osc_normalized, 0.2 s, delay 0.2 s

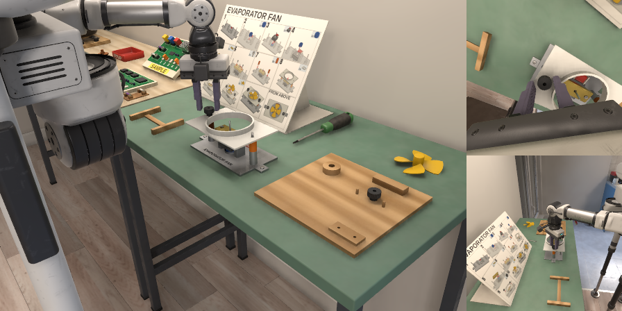R 581 194 94, 0 0 -100, 72 -69 0, 33. Base. Camera 96 -648 483, 48 73 -48, 82 -57 -6

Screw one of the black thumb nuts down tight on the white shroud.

[-0.001, 0.004, 0.003, 0.001, -0.001, 0.077, 0.72, 0.000, 0.000, 0.000]
